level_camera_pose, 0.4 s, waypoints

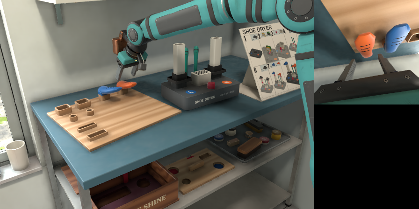R -139 369 1114, -35 84 41, -76 0 -65, 65. Camera 471, -1 41 91, 100 3 0
R465592528465584541424500435065

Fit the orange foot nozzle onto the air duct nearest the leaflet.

R460604534
